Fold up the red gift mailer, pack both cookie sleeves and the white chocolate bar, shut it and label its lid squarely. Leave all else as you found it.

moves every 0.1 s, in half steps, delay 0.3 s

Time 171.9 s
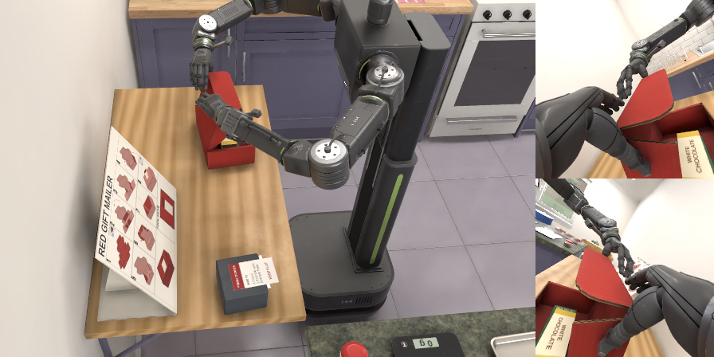C546 R468753590514584447486449415080t513489603i518589604m503589606r490590602l477586587e516725684 L476753558486584553555551434081t512510603i518411604m503410605r489410602l476412586e549718472

R549536511488472515500 L549536513504528521500
R547540511490472517500t501506502 L545540513502528520500
R543544511492472519500 L543544513500528520500
R539548508494470519500t500505502 L539548510496530520500t502496501
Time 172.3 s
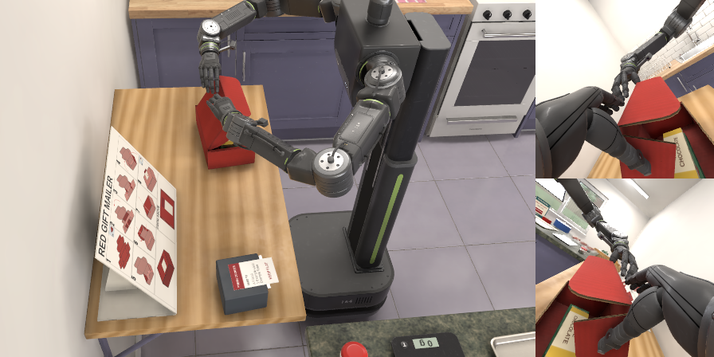C546 R475758592514582445501444417080t513490603i518589604m503589606r490590602l477586587e519729686 L483758561485582555540556427081t513510603i518411604m503410605r489410602l476412586e552725471

R533546508496472518500 L533546510496528518500
R524534505497480512500t500503501 L523534507497520514500t501497501
R513518505499490506500t499503501 L514516500497510506500t500498501
R502494522503506494500t498502500 L508496481498494496500e509484489
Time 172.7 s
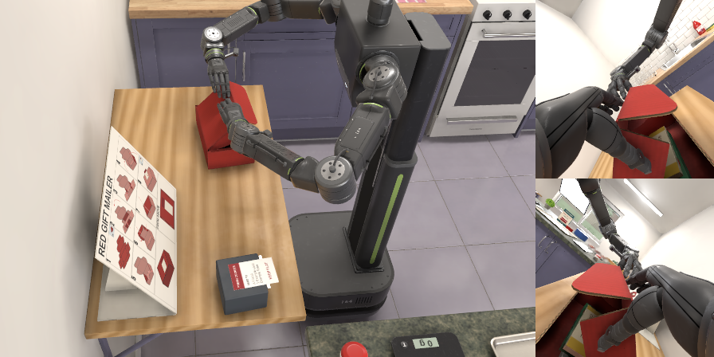C546 R481764593514581444519442421080t514491604i518589604m503589606r490590602l477586587e521734686 L489764562485581556523558422081t514509604i518411604m503410605r489410602l476412586e555732472

R490472537508520485500t498502500 L500476464495484489500
R484450537514528477500t498501500 L485464454487480487500t499498500
R481434526521530474500e499444526 L466456458479484488500
R479420508527528473500t500498500e483432510 L448456464471488491500t499502499
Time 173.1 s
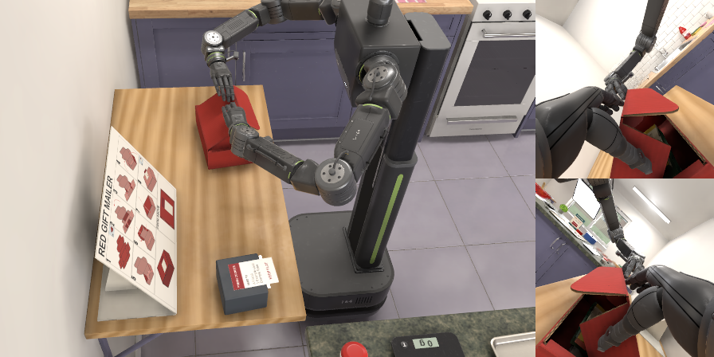C546 R482767595515582444523442422080t514492604i517590604m503589606r490590602l477587586e521736686 L491767561485582556518558420081t514509604i518410604m503410605r489410602l476412586e556734473

R477414493529526473500t500497499e474428497 L435460471464492494500t499503499
R475410485531524471500e467422486 L428468478460496496500
R478410482531524471500 L427478484460498498500t500502500
R480412476533524471500 L429492488458498498500t500501500
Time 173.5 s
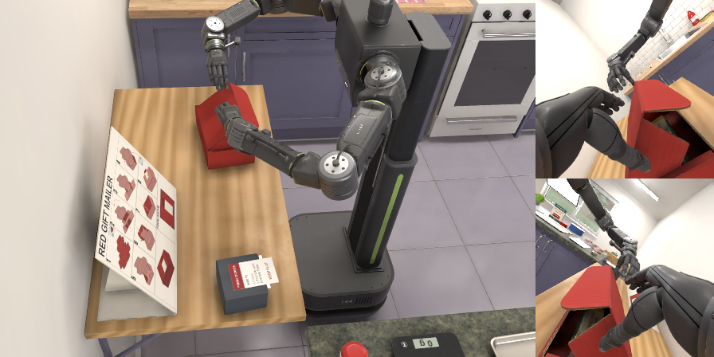C546 R479757599518585451504450414080t512491604i518589604m503589606r490590602l477587586e522728690 L486761555487588546528548417081t513508604i518411604m503410605r489410602l476412586e555726470

R485418468533524471500 L430506493458500498500
R493430453533524471500 L432526499458500498500
R501444436533524471500 L435546505460500500500e429478563
R512462411533524471500 L442566512464498500500
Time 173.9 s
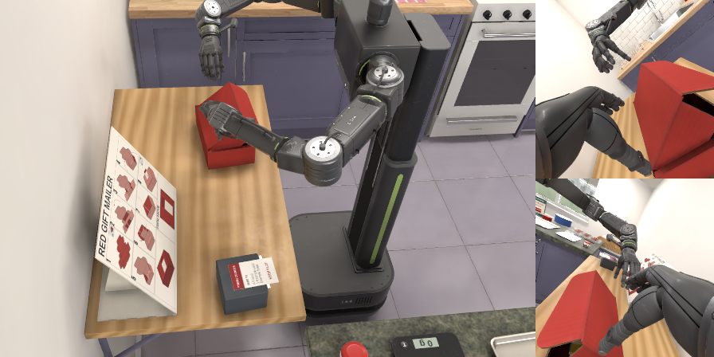C546 R476744596526589463486466407080t512490603i518589604m503589606r490590602l477587586e517717688 L474759552488596526530529409081t513511603i518411604m503410605r489410602l476412586e546718474

R524478392533524471500 L454578519470500503500
R531490377531522473500e455442395 L467588525477500504500
R533500377529522475500e461452393 L481590528485500504500
R529514397524518480500e468466402 L491582527491500505500
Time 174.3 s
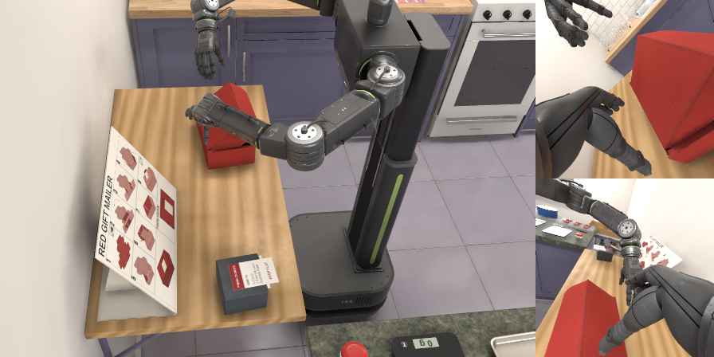C546 R476736587537590475471486405080t512490603i518589604m503589606r490590602l477587586e511707680 L464766552489599506530509405081t513510603i518411604m503410605r489410602l476412586e535715483

R524524426518514486500 L497568524495500506500
R517522458 L500544518
R510514481
hold
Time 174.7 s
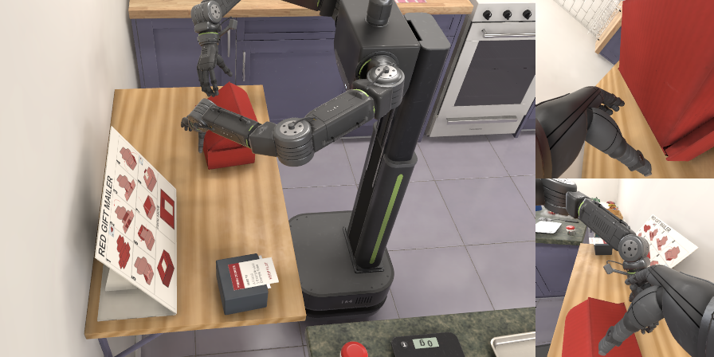C546 R480736569546587485460505408080t512490603i518589604m503589606r490590602l477587586e505699665 L460779555488599498530502405081t513510603i518411604m503410605r489410602l476412586e529718490

hold
hold
R504500500500500502500 L504500500
R516504504496500516500 L510502501500500502500
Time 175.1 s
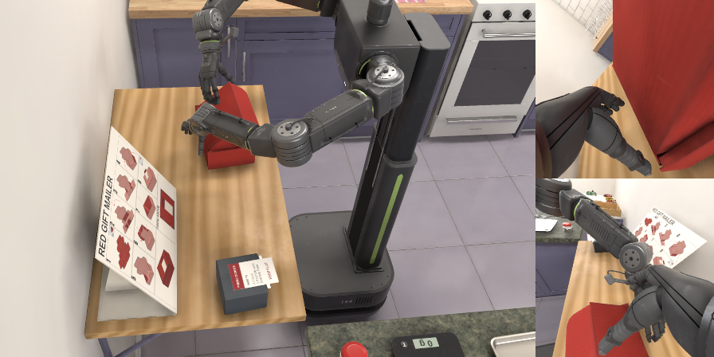C546 R482739565548587486458509410080t512490603i518589604m503589606r490590602l477587586e504698659 L460783557486599498530502405081t513510603i518411604m503410605r489410602l476412586e528721492

R529508507493500529500 L516504504500500504500
R543512509489500543500 L521504506499500506500
R551514510487500549500 L523502509499500506500
R553516510487500551500e523462545
R553518510487500551500 L512500503
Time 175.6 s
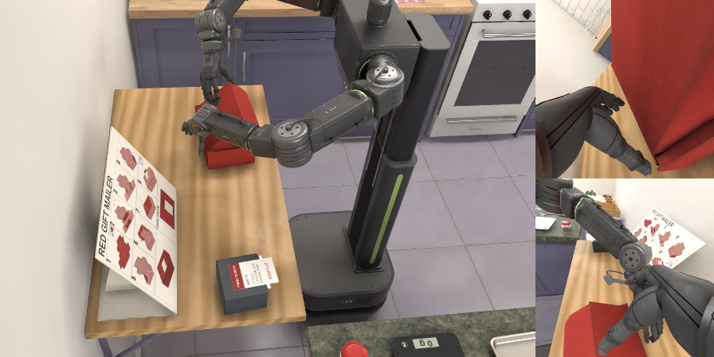C546 R483740565543589485457505410080t512490603i518589604m503589606r490590602l477587586e504698662 L461784557486599498530502405081t513510603i518411604m503410605r489410602l476412586e529721492

R553518510487498551500
R555520510487498551500
R555522508487496551500
R551524508487498551500
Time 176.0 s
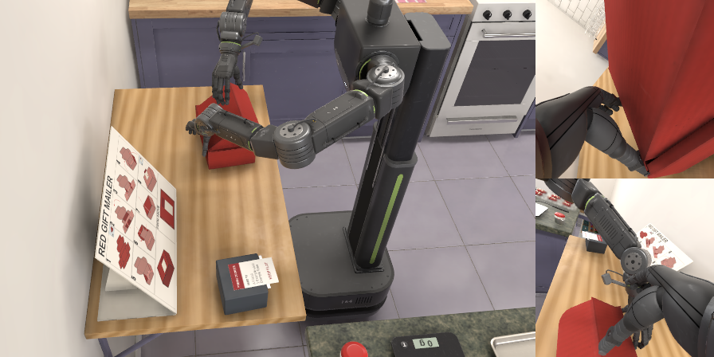C546 R489743567518596479458488410080t512490603i518589604m503589606r490590602l477587586e508692669 L463784558483599497530502404081t512510603i518411604m503410605r489410602l476412586e530721490

R544530505485498551500
R536538504485500551500
R524546503485500551500
R516552502485500547500
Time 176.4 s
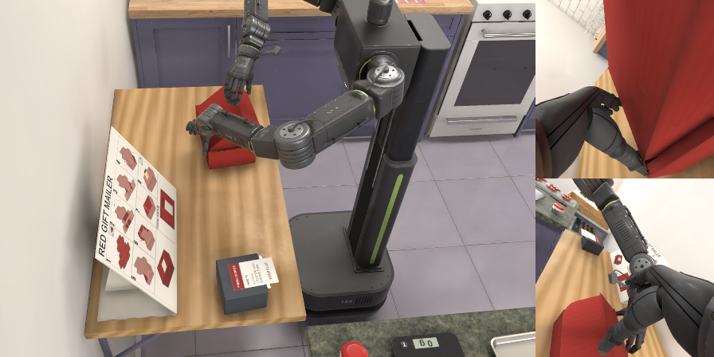C546 R496746568493596473464472411080t512490603i518589604m503589606r490590602l477587586e510694674 L463784558483599497530502404081t512510603i517411604m503410605r489410602l476412586e530721490

R504552500488500539500 Lt501500500
R496546498493502527500
R490538497496500518500 Li501501500
R486532497
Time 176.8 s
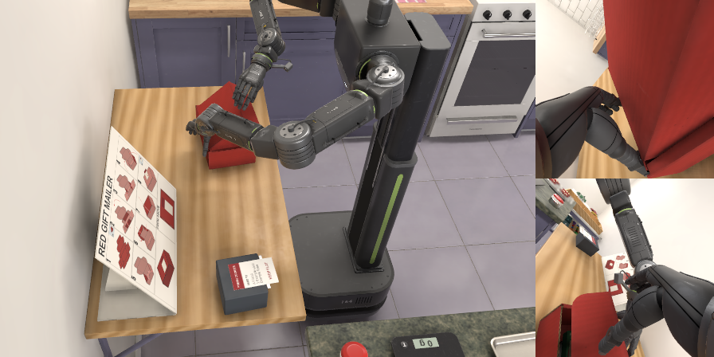C546 R499753568469589466474457414080t512490603i518589604m503589605r490590602l477587586e510711677 L463784558483599497530502405081t512510603i517411604m503410605r489410602l476412586e530721490

R482528496503500494500 Li501500500
R481524494504500478500e489480487
R479522494508500467500t501500500e482456478
R479520494510500461500e480446478
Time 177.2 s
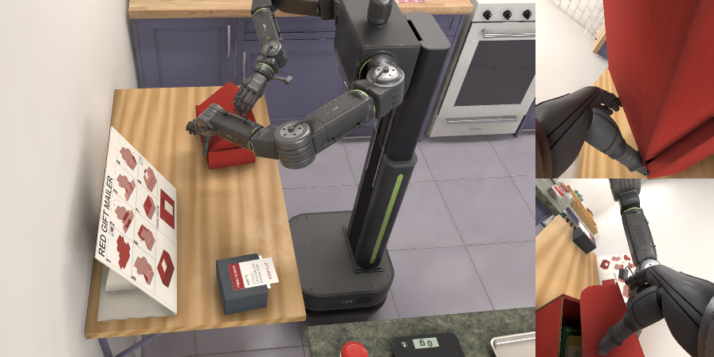C546 R498759568458583463479451415080t512490603i518589604m503589606r490590602l477587586e512721678 L463784558483599497530502404081t513510603i518412604m503410605r489410602l476412586e530721490

R481522494510500461500e481448474 Li500499500
R480522496510500463500
R482524496508500465500
R482522496508500467500t498502500 Lt501500499
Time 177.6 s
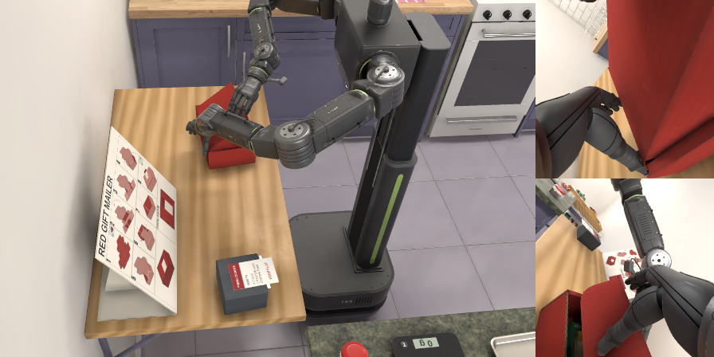C546 R495763567470589466473458414080t514489603i518589604m503589606r490590602l477587586e510717675 L463784558483599497530502405081t513510603i518411604m503410605r489410602l476412586e530721490

R488516497507500475500
Rt497501500 L502500500i501500500
R498504500t496500499 Lt500501500
Rt496498499 Lt499501501
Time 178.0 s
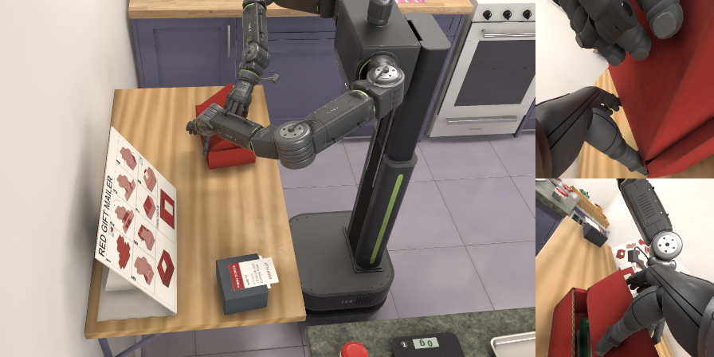C546 R492767566488595471466468412080t515488602i518589604m503589606r490590602l477587586e507710671 L463784558483599497530502405081t513510603i518411604m503410605r489410602l476412586e530721490

Rt496499499
Rt496499500
Ri500499501
hold
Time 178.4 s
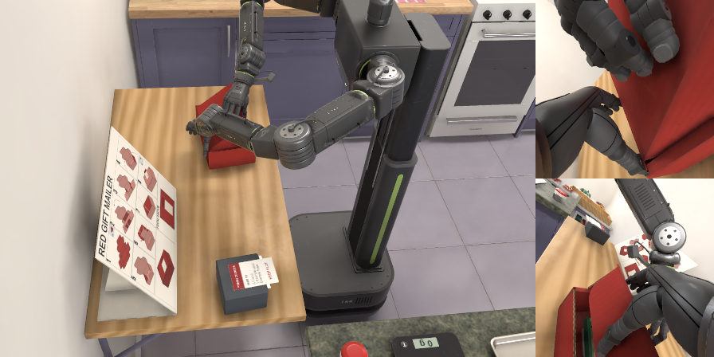C546 R492768566494596472463472411080t514487601i518590604m503589606r490590602l477587586e506707669 L463784558483599497530502405081t513511603i518411604m503410605r489410602l476412586e530721490

Rt495500499i500498501
Rt495501499 L502500500t501499501
hold
Li500498499
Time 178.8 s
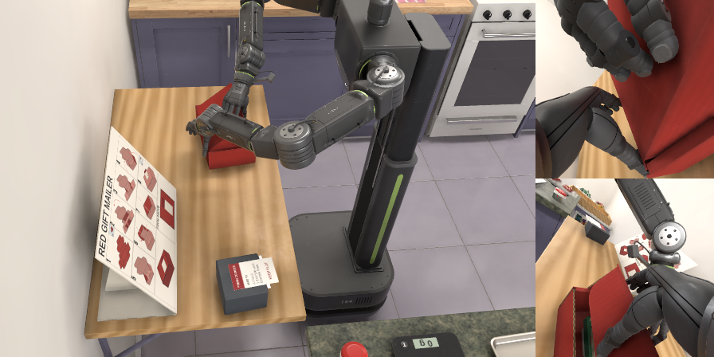C546 R491768566494596472463472411080t513485601i518589604m503589606r490590602l477587586e506707669 L463785558483599497530502405081t512511603i518411604m503410605r489410602l476412586e530721490

Lt500501500
R502500500500500500500 L502500500
Rt497501501
hold
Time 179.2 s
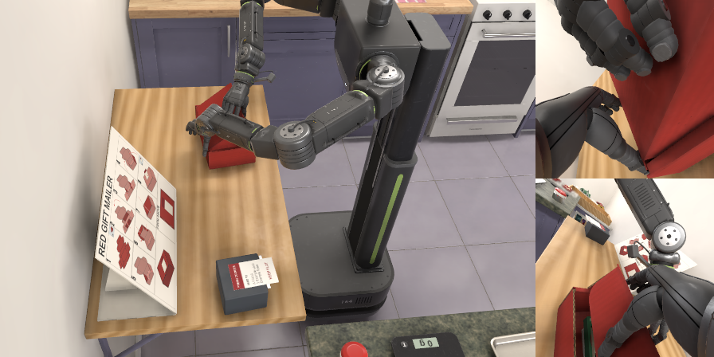C546 R491768566494596472463472411080t511484600i517590604m503589606r490590602l477587586e506707669 L463785558483599497530502405081t513509603i518412604m503410605r489410602l476412586e530721490

R504506502500498502500t498501501 Li501497499
R505518509497496506500t498501500i501498501
R509526513497496508500t499502500 Li501496499
R512528515
R514526516500498502500i500497501
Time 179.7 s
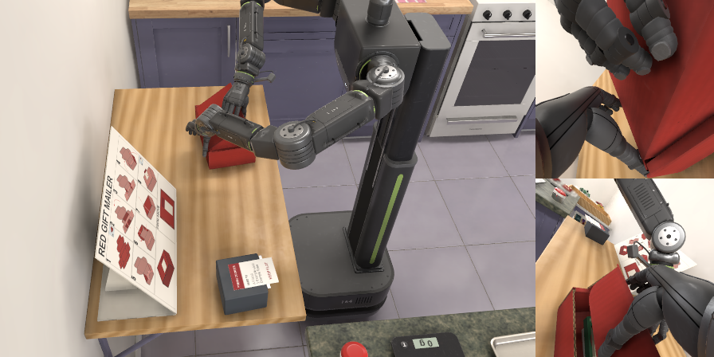C546 R491768566494596472463472411080t511484600i518590604m503589606r490590602l477587586e506707670 L463785558483599497530502405081t513511603i517412605m503410605r489410602l476412586e530721490

R515524514503498494500
R513518511507500493500i499495502 Li501500500
R513516513515504496500i499493503
R512512515520508502500 Li501501500
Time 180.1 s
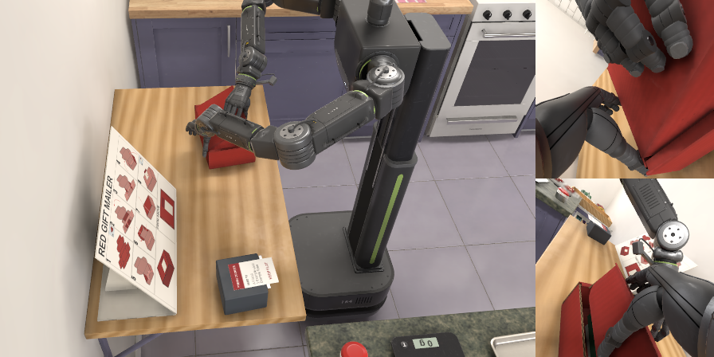C546 R493772568492595471465470411080t513485600i518592603m503589606r490590602l477587586e508712672 L463785558483599497530502405081t513510603i518409604m503410605r489410602l476412586e530721490

R514512518523508507500i499492503
R515512514525508507500
R515518510526508505500t501502502i500493502 Li500501500
R512522505524506501500t502503503i500493502e484478462
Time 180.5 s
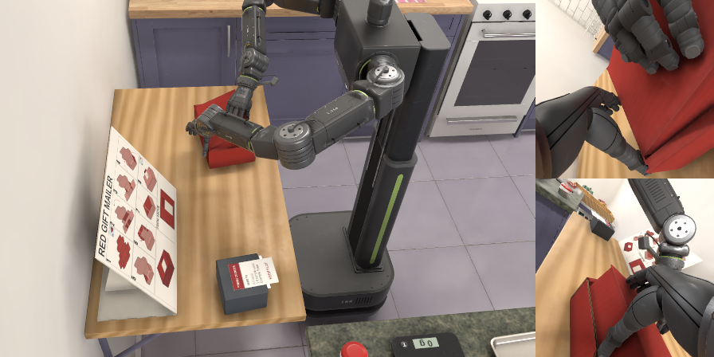C546 R494774570493597476463475410080t511485600i518591603m503590605r490590602l477587586e507712672 L463785558483599497530502405081t513510603i518409604m503410605r489410602l476412586e530721490

R510524503522504498500i500494502 Li499500501
R506522503517502496500
R504518500
Ri500497501
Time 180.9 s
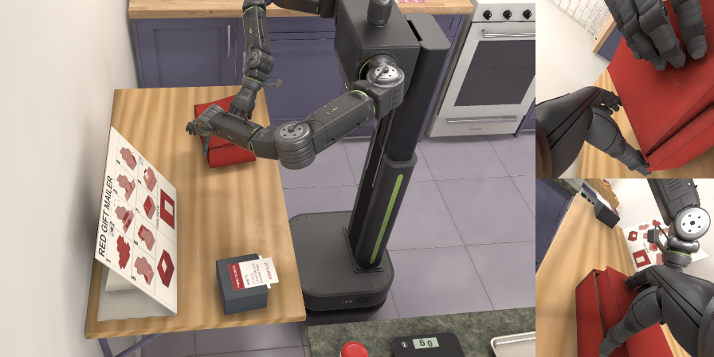C546 R496777572490599488460485410080t511488602i517588604m503590605r490590602l477587586e506710669 L463785558483599497530502405081t513510603i518411604m503410605r489410602l476412586e530721490

Ri500499500
hold
Ri501501500
Ri501502499
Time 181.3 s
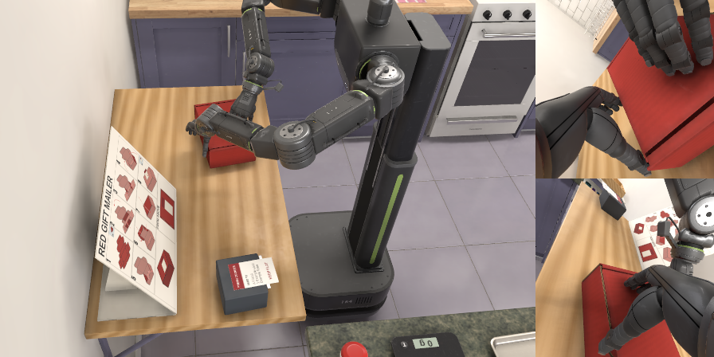C546 R496780572492600495459492409080t512490603i517585605m503590605r490590602l477587586e505708665 L463785558483599497530502404081t513510603i518410604m503410605r489410602l476412586e530721490

Ri501503499m500498500
Ri500503499
Ri500504498 Le502508500
Ri500505498 L502498502e510540501
Rm500497501 Le518566502
Ri501505498 Le523586507
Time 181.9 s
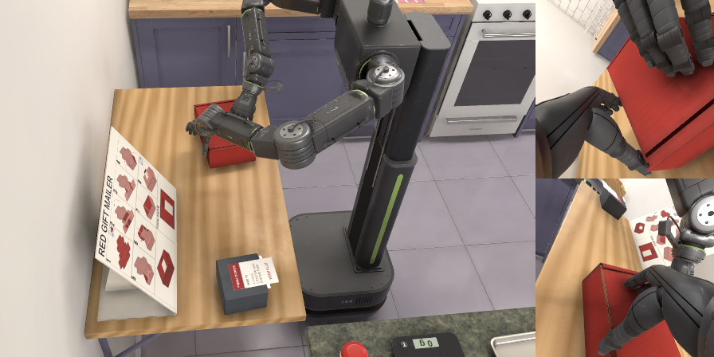C546 R497780572492600495459492409080t512489603i518586605m503591605r490590602l477587586e505708665 L463785558483599497530502404081t513510603i518410604m503410605r489410602l476412586e530721490

Ri501506498 Le525594515
Le526598523
Rm500497501 L502500498498498502500e527598531
Ri500499500 Le528598541
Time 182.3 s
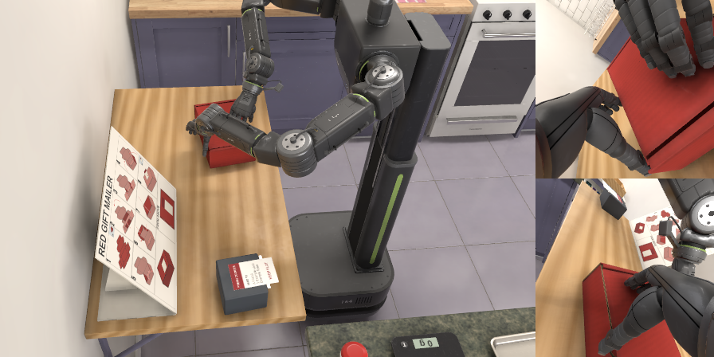C546 R497780572492600495459492409080t512489603i518587605m503591605r490590602l477587586e505708665 L463785558483599497529502404081t513510603i517411604m503410605r489410602l476412586e532728490

Le527594551
Rm500496501 Le525592563
L502498498t500499500i500504501m500501500r500501500l500501500e525586571
R499482506502498500500 L506480483502496502500t500494501i500510501m500507500r500507500l500505503
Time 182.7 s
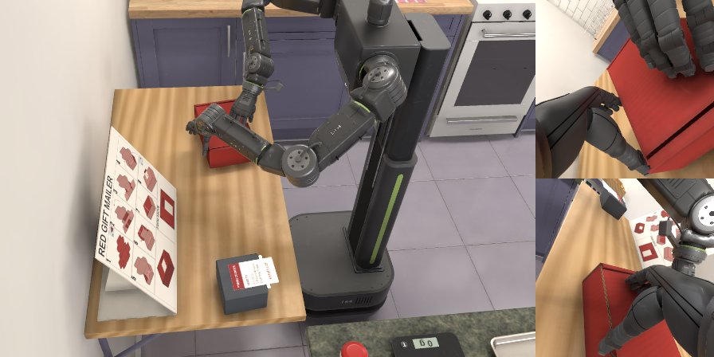C546 R497780572492600495459492409080t512489603i518590604m503590605r490590602l477587586e505708665 L463785558483598497530502404081t513510603i517411604m503410605r489410602l476412586e536743494

R495456512502496500500 L512456463503492506500t500489501i500515501m500512500r500512500l501508504
R484446520504492498500 L516436445505490509500t500485501i500513500m500511500r500512500e525496458
R475452531506486497500m500502499 L521430440507488511500t500487500i500512500m500511500r500512500l500508503
R467468541506482497500 L520430442507488509500t500488500i500512500m500512500r500512500l500510502
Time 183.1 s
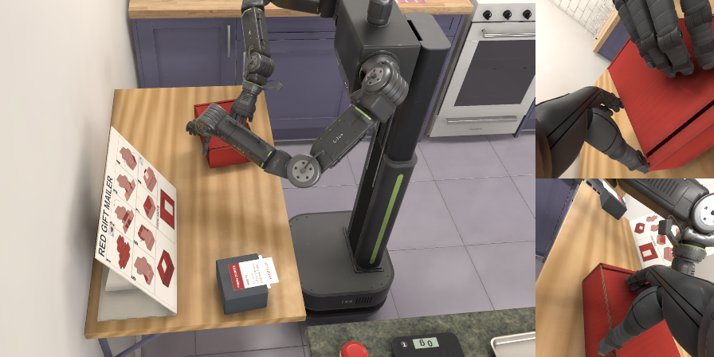C546 R496779573492600495459492409080t512489603i518589604m503588606r490590602l477587586e505708665 L463784557483598497530503405078t513507604i517418605m503414605r489414602l476415587e540756503

R459476548506480497500 L522432444507488509500t500488500i500505500m500512500r500512500l500510501
R445480561508476497500m500501500e518440516 L533432435511484513500t500495500i500505500m500510500r500505500
R429478577513470495500e520472534 L553434419514476520500t500496500i500503500r500505500l500506500
R420478588513464495500 L572446409520468524500t500501500i500501500m500501500l500505500
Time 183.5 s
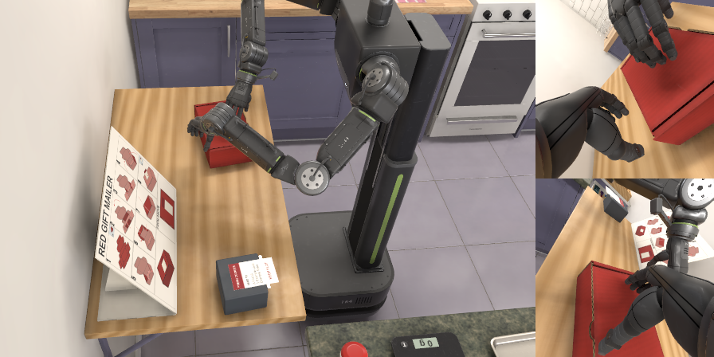C546 R493773577493600498466496406080t512489603i518589604m503589605r490590602l477587586e506698667 L466773548478597499536508407047t513491605i517434605m503429606r489430602l477427592e544755496

R417476596513458493500 L586464409521464528500t500495500i500502500m500501500
R419476598513454491500 L594480415523462529500t500498500i500501500
R419476600513454491500 L597492422523462531500t500497500i500502500m500502500
R426480591511458491500 L597498424523462531500t500500499i501500500m500501500e683494459
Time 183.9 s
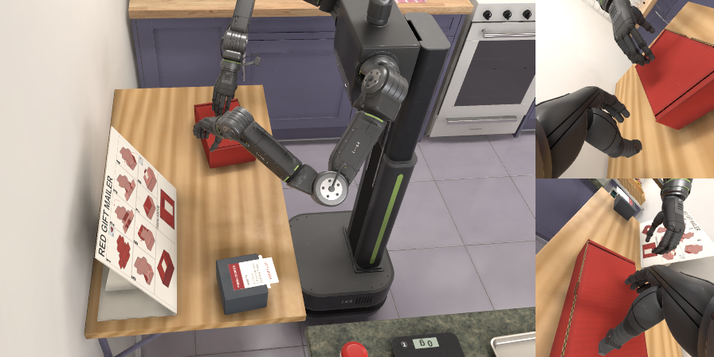C546 R481770589495600504480503402080t512489603i518589604m503589605r490590602l477587586e509692672 L473764536468595503546519413037t513486605i517437605m503436605r489436602l477435591e555754486

R435484578511464493500 L597502422523462531500t499500500e687494480
R456488556506474497500 L597504420523462531500t500501500e686498506
R475492531 L598508414523462531500e686502530
L597512406523462531500i499500500e682500550
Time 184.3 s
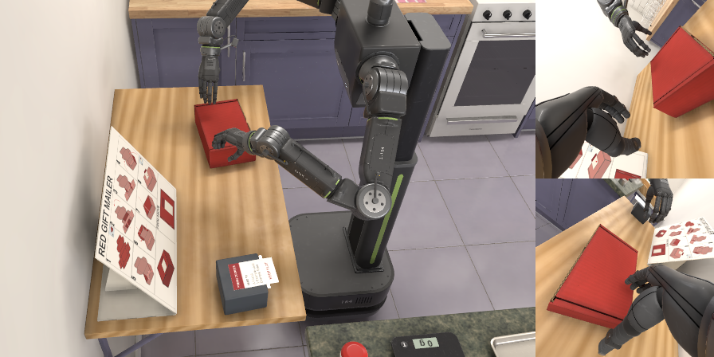C546 R469767604498600510503510401080t512489603i518589604m503589605r490590602l477587586e511700678 L486762524452588507558537428033t513483604i518438605m503438605r489437602l477436591e581755476

R497498506502498500500 L597516398521460530500
L596520390521460530500e658482567
L593524379521458530500e636506597
L585524384519460526500
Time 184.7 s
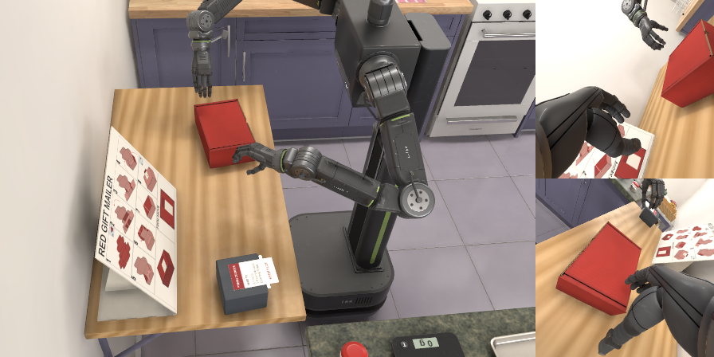C546 R464765609499599511512512401080t512489603i518589604m503589605r490590602l477587586e510702678 L500763511437578507563555445034t513484604i518438605m503438605r489437602l477436591e609755478

L572524395516464522500
L560522412514472520500
L552522423512476517500
L548520427512478517500
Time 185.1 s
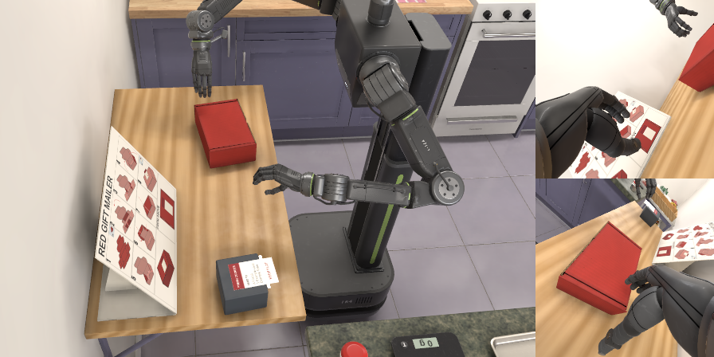C546 R464765609499599512512512401080t512489603i518589604m503589605r490590602l477587586e510702677 L513765495426567502562570464034t513484604i517438605m503438605r489437602l477436591e631755491

L548520429512478515500
L546520428512480515500e489534561
L546520428510480515500e485530551
L544520428510480515500e484524540
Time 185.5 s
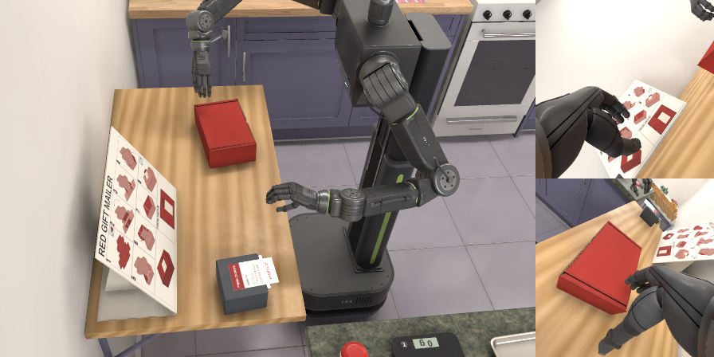C546 R464766609499599512512512401080t512489603i518589604m503589605r490590602l477587586e510702677 L520768482420560496559577477034t513484604i517438605m503438605r489437602l477436591e635764508

L544520428510480515500e485520529
L542520428512480515500e482518522
L542520428512480515500e478520518
L532520425510480515500e469522509
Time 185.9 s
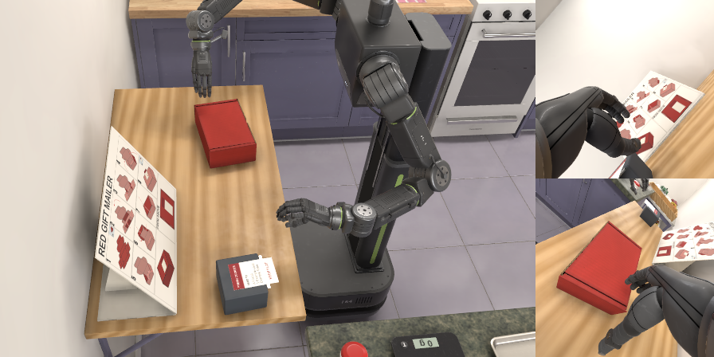C546 R464766609499599512512512401080t512489603i518589604m503589605r490590602l477587586e510702677 L527771471416554491554583488034t513484604i517438605m503438605r489437602l477436591e633769517

L520520426511482513500
L506522424509482513500
L498522425509482513500
L488522424509484511500
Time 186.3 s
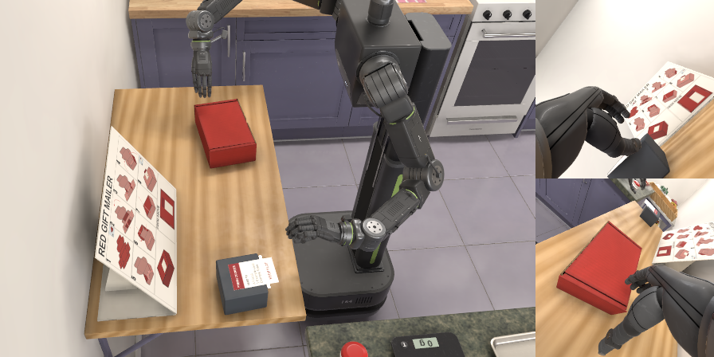C546 R464766609499599512512512401080t512489603i518589604m503589605r490590602l477587586e510702677 L532774460413547486548588498034t513484604i517438605m503438605r489437602l477436591e629772520

L478522427507486511500
L476518443505490507500
hold
L492504485
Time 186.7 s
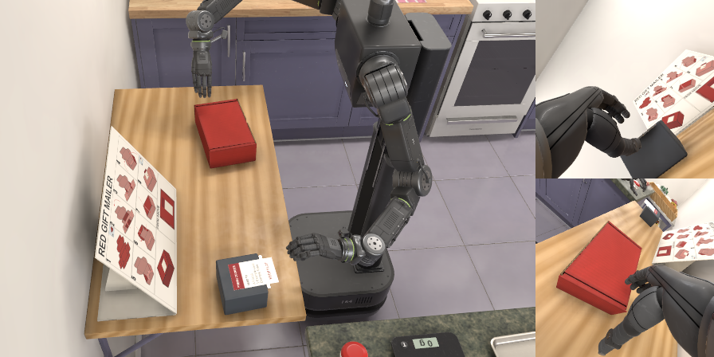C546 R464766609499599512512512401080t512489603i518589604m503589605r490590602l477587586e510702677 L532777448412542480542591506034t513484604i517438605m503438605r489437602l477436591e622776518

R504498502 L498500496502498500500
hold
hold
L474502495t500499500i500501500m500502500r500502500l500502500
